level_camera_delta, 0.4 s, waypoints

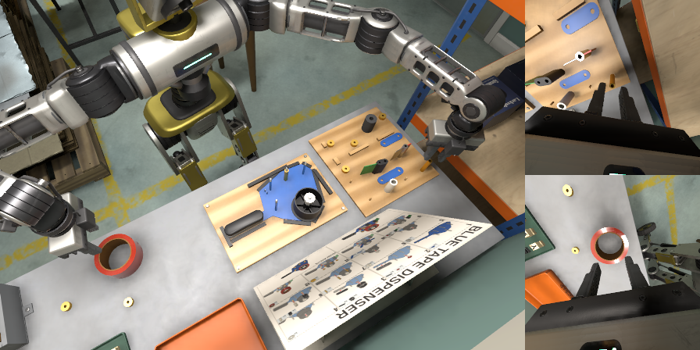R -393 655 187, 0 100 0, -36 0 93, 44. L 432 722 421, 0 100 0, 99 0 -16, 25. Base. Camera 1659, -3 89 46, 100 3 0

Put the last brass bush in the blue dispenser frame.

L499535500500500500501 B500500500
